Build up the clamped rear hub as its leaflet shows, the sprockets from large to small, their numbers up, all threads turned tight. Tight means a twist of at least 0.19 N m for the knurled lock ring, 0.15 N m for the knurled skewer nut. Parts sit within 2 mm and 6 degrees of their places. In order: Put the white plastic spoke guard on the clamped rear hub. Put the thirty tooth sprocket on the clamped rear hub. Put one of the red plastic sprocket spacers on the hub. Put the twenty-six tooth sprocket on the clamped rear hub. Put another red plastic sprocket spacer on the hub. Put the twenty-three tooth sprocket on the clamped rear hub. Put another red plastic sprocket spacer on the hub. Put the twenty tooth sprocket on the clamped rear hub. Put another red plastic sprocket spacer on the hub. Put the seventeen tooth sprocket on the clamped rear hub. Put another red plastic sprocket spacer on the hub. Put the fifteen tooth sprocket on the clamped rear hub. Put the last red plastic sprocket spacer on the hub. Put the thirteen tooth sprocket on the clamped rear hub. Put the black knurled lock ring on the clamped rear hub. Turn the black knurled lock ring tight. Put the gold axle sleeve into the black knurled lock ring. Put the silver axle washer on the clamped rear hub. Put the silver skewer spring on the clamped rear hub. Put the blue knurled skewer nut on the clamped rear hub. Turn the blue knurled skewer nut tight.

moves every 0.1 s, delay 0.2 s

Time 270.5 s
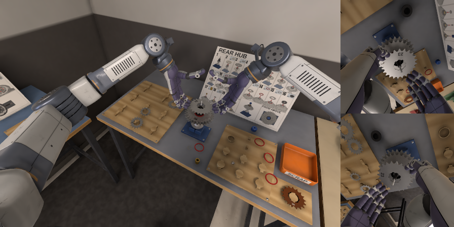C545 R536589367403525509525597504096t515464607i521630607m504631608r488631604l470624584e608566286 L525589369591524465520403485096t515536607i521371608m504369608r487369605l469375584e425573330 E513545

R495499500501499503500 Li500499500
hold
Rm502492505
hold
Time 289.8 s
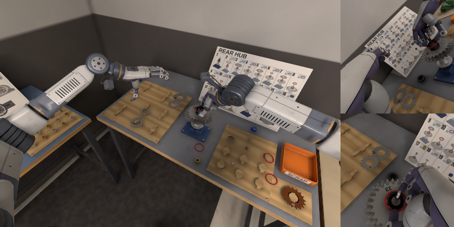C545 R531615369455589501527512596022t517521606i517572608m506545566r490542559l479541553e606574286 L481599383539591513413541472096t515536607i522370607m504370608r487369605l469375584e392583310 E513545

R499501499506500498500t500504499r500501498
R499502499505500499500t500505499i501492497m500500498r500501498l500501499
R499502499504500499500t500506499i501491497l500501499
R500503500t500505499i501492497
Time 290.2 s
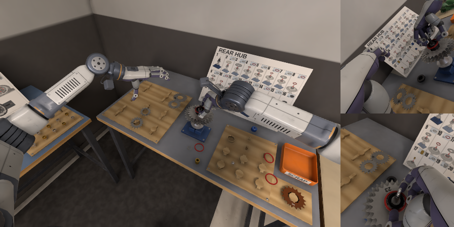C545 R531615369458590509527503596022t517521606i517572608m506545564r490542557l478541552e607575285 L481599383539591513413541472096t515536607i522370607m504370608r487369605l469375584e393583310 E513545

R500504500t500506499i501491497
R500504500
R499503500i501493498
Ri501492497
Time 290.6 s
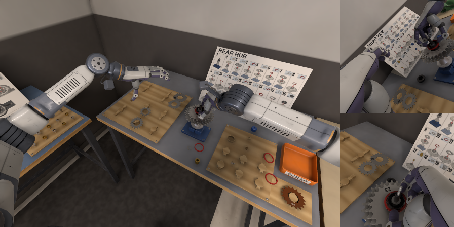C545 R531616370458590512527500596022t516521607i517572607m506545563r490543556l478542551e607577284 L481599383539591513413541472096t515536607i522370607m504370608r487369605l469375584e393583310 E513545

R499501500
hold
Rt501507498
hold
Rt501503499i501496499
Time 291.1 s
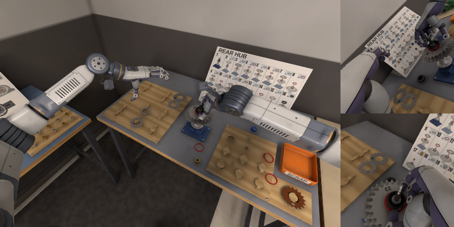C545 R531617370458590512527500596022t516521607i517572607m506545563r490543556l478542551e607577284 L481599383539591513413541472096t515536607i522370607m504370608r487369605l469375584e392583310 E513545

R499499500t499500500i500499500
Rt500498500i500502500
Rt498496500i499504500
Rt499495501i499506500m500499503r500499502l500499501
Rt500496500m500500506r500498504l501498505
Rt501498500m500500506r500499503l500499503
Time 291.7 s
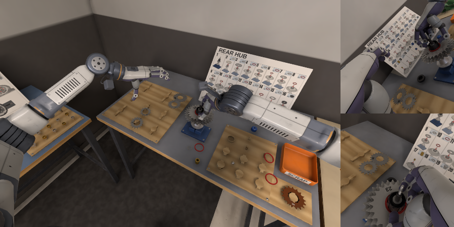C545 R531617370458590512527500596025t516519607i516574607m506545563r490543556l478542551e607577284 L481599383539591513413541472096t515536607i522370607m504370608r487369605l469375584e393583310 E513545

R501499501m500500506r500499507l501499505
R501495500m500499505r500499505l501499504
R502490500501499500500m500499504r500499505
R501479500l500500502
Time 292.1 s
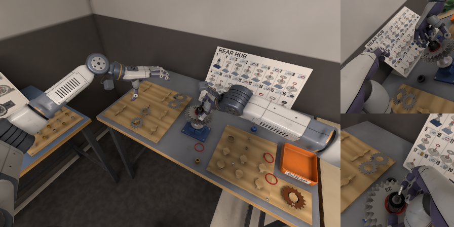C545 R531617370458590512527500596031t516515607i516578608m506544570r490541561l478540555e607577284 L481599383539591513413541472096t515536607i522370607m504370608r487369605l469375584e393583310 E513545

R501469500500500500500l500500501
R500463500e502479505
R500464500
R500477500
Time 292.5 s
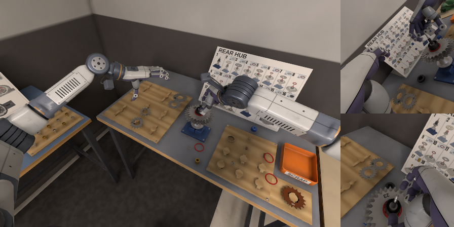C545 R531607370458590512527499596030t516515607i516578608m506543574r490540566l479539559e608574285 L481599383539591513413541472096t515536607i522370607m504370608r487369605l469375584e392583310 E513545

hold
hold
hold
B500500495
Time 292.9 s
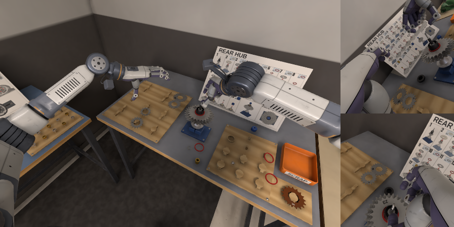C545 R531599370458590512527499596030t516515607i516578608m506543574r490540566l479539559e608568286 L481599383539591513413541472096t515536607i522370607m504370608r487369605l469375584e393583310 E513545

R500500499 B499500483
B499500465
L502500499 B500500449
B500500438
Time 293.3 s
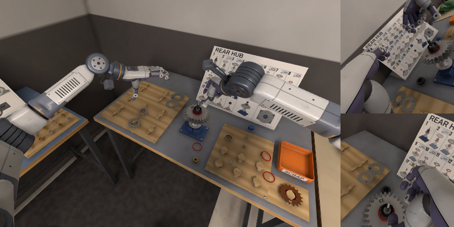C545 R532599370459590512527499596030t516515607i516578608m506543574r490540566l479539559e608568287 L481599383539591513413541472096t515536607i522370607m504370608r487369605l469375584e392583308 E513545

B500500433
B500500436
B500500444
B499500457
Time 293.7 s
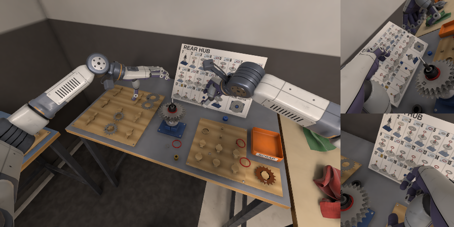C545 R531599370458590512527499596030t516515607i516578608m506543574r490540566l479539559e606568288 L481599383539591513413541472096t515536607i522370607m504370608r487369605l469375584e390583307 E513545

B500500475
hold
hold
hold
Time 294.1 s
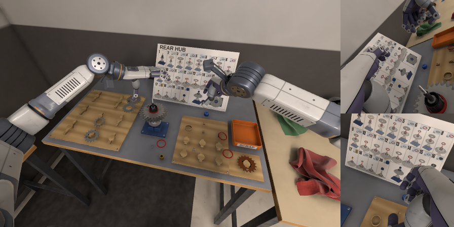C545 R531599370458590512527499596030t516515607i516578608m506543574r490540566l479539559e608568286 L481599383538591513413541472096t515536607i522370607m504370608r487369605l469375584e392583310 E513545

hold
hold
R501500500
hold
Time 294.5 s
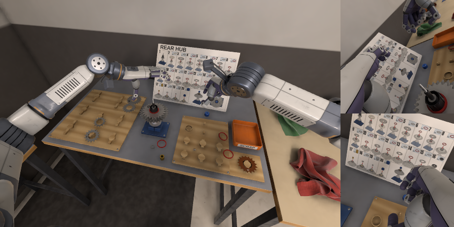C545 R531599370458590512527499596030t516515607i516578608m506543574r490540566l479539559e608568286 L481599383539591513413541472096t515536607i522370607m504370608r487369605l469375584e393583310 E513545

hold
Li499501501
Lt501496504i498505506m499516506r500507504l500501501
Lt503489510i496514512m499552504r499537511l501514513
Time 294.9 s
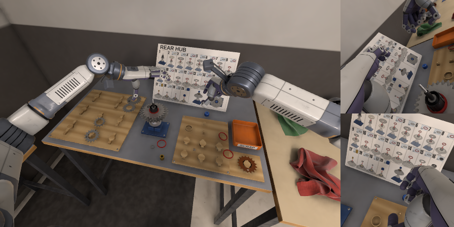C545 R532599370458590512527499596030t516515607i516578608m506543574r490540566l479539559e608568286 L481599383539591513413541472096t515536607i522370607m504370608r487369605l469375584e393583310 E513545

Lt502482514i495517513m501577480r501577492l505556520
Lt501481512i496519511m502564465r502578462l509580494
Lt501486507m503534464r502549452l508566463
Lt498493503r502515468l504529460
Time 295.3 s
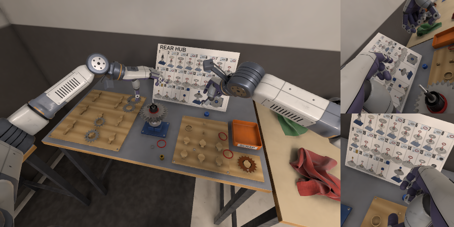C545 R532599370458590512527499596030t516515607i516578608m506543574r490540566l479539559e608568286 L481599383539591513413541472096t517526616i517382617m504423611r487411614l471395600e393583310 E513545

Lr501502490l501505480
Lr501500498
Lm500500499r500500499l501500498
hold
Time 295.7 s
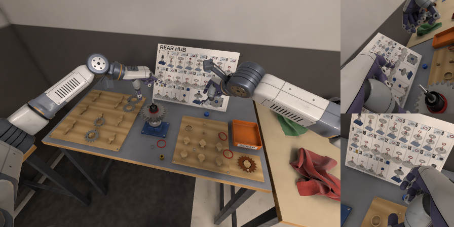C545 R532599370458590512527499596030t516515607i516578608m506543574r490540566l479539559e608568286 L481599383539591513413541472072t515513623i515394623m507457575r490460567l478461563e393583310 E513545

Ll501500498
Ll500500498
hold
Ll500500498
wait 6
R497500489506492494500 L486500517495487500500t500486501i499517500
R495500477513483489500 L473500533490475501500
R494500470516478486500 L465502542488468501500t500486501i500509501
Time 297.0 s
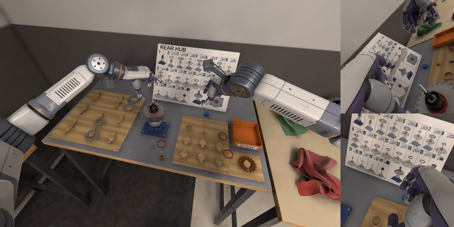C545 R532599370458590512527499596030t516515607i516578608m506543574r490540566l479539559e608568286 L481599383539591513413541472072t515513623i515394623m507457574r490460566l479461559e393583310 E513545

R494500470516478486500 L466506542488468501500i500502500
R494500471516478486500 L468514540488467501500
R494501471516478486500 L471521536488467501500t500501497
R495500471516478486500e516495483 L475529531488468502500
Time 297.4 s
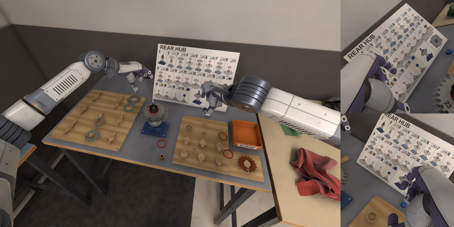C545 R530599360470593521499478597030t516515607i516578608m506543574r490540566l479539559e614568280 L469600398533594512430533436048t515496626i515409625m507457574r490460566l479461559e392579311 E513545

R495500471515479487500e514494484 L476535530488467502500t500500499
R497500482510487492500e509494490 L478539528488467502500
Re503499496 L478542529488467501500t499499500
R499501500500499499500 L478544529488467501500
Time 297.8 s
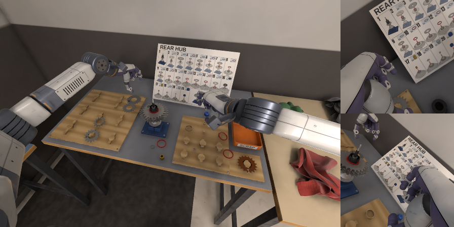C545 R528599349481592534465461585030t516515607i516578608m506543574r490540566l479539559e620567273 L458611411526596509465518408048t515496623i515411624m507457574r490460566l479461559e395579314 E513545

L479542527488469502500
L487526517493480502500
L495511506
L499501500500498501500
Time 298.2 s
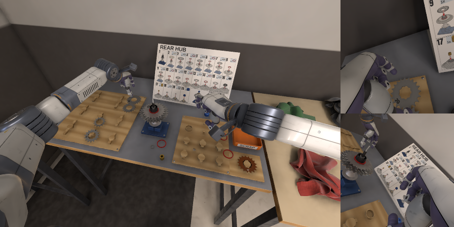C545 R527599347482591537459459582030t516515607i516578608m506543574r490540566l479539559e621566272 L450626421522597504504503400047t514495623i515411624m507457574r490460566l479461559e407582320 E513545

hold
hold
R501500501
hold
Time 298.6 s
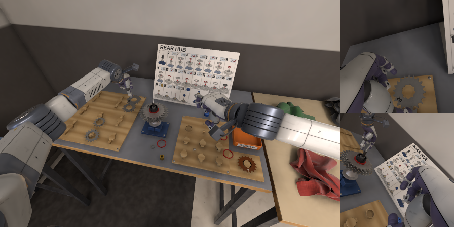C545 R527599347482591537459459582030t516515607i516578608m506543574r490540566l479539559e621566273 L448630424521598502516499401047t514495623i515411624m507457574r490460566l479461559e410582322 E513545

L500501501
hold
hold
L500500501
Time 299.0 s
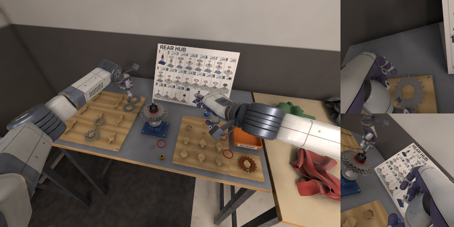C545 R527599347482591536459459582030t516515607i516578608m506543574r490540566l479539559e621566272 L448631424520598502516499401047t514495623i515411624m507457574r490460566l479461559e410582322 E513545

hold
hold
L499514504
L499528508
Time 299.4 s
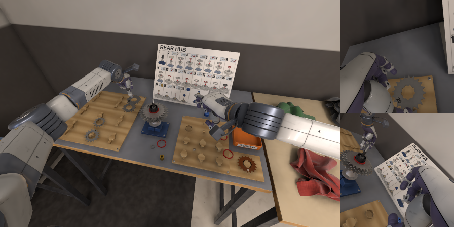C545 R527599347482591536459460582030t516515607i516578608m506543574r490540566l479539559e621566272 L448631424520598502516499401047t514495623i515411624m507457574r490460566l479461559e410582322 E513545

L500532508500499499500
L500524506
L500517502
L500512500
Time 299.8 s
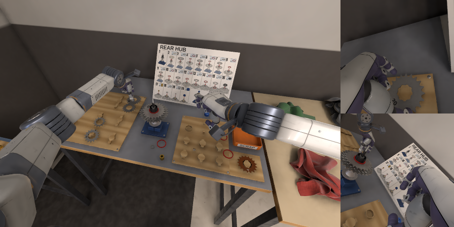C545 R527599347482591536459460582030t516515607i516578608m506543574r490540566l479539559e621566272 L448640427521598502517498401047t514495623i515411624m507457574r490460566l479461559e415584323 E513545

L500509500
L500507501
hold
hold
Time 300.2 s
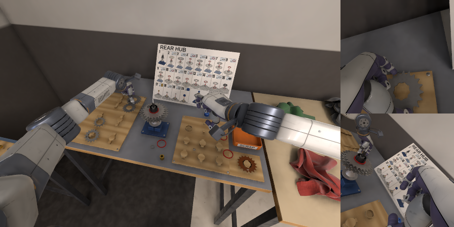C545 R527599347482591537459459582030t516515607i516578608m506543574r490540566l479539559e621566273 L448644427521598502517498401047t514496623i515411624m507457574r490460566l479461559e418586323 E513545

hold
L500507500t500496495i500505492
L500508500t501495493
Lt501495493i501504492
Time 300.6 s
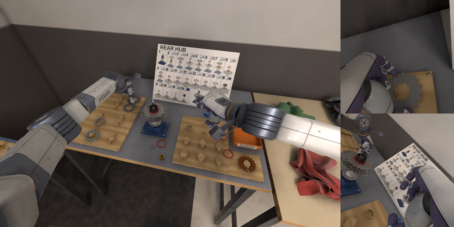C545 R527599347482591537459459582030t516515607i516578608m506543574r490540566l479539559e621566273 L448644428521598502517498401047t514496623i515411624m507457574r490460566l479461559e418586324 E513545

Lt500494491i500504493
Lt499495498i500502501
Lt499495502i500504503m500500498r500499498l500500499
Lt500494499i501506498m500500497r500500497l500500498
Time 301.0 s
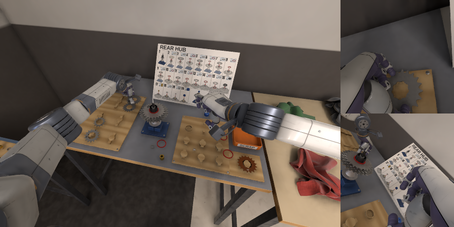C545 R527599347482591536459460582030t516515607i516578608m506543574r490540566l479539559e621566272 L448646427521598502517498401037t516489613i515419613m507457574r490460566l479461559e419587323 E513545

Lt500494497i501507495m500500497r500500497l501500497
Lt500495496i501505495m500500497r500500497
Lt500497498m500500497r500500497l501499498
Lt500505498i499494500m500500503r500500503l500500503
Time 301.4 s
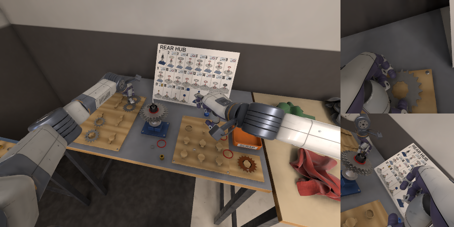C545 R527599347482591536459459582030t516515607i516578608m506543574r490540566l479539559e621566272 L448646427521598502517498401026t515482612i516425612m507456571r490460563l479461557e419587323 E513545

Li499493500r500499503l500500503
Lr500499503l500501502
L499499499r500500501l500500501
Lt500501500
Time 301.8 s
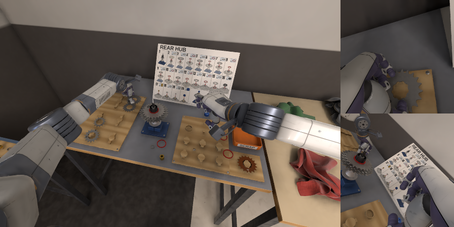C545 R527599347482591536459459582030t516515607i516578608m506543574r490540566l479539559e621566272 L448646427521598502517499401032t515485610i515421611m507457573r490459565l479461559e418587323 E513545

hold
hold
Lt500503504i500495507
Lt500506511i500491513
Lt500507512i500493511
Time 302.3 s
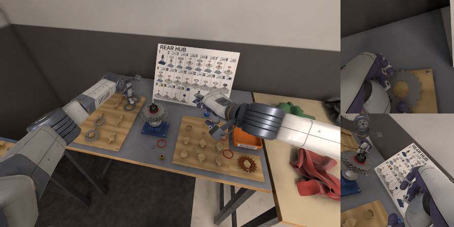C545 R527599347482591536459459582030t516515607i516578608m506543574r490540566l479539559e621566272 L448646427521598502517499401034t515487610i515419611m507456574r490460566l479461559e418587323 E513545

hold
hold
hold
Lt497502500
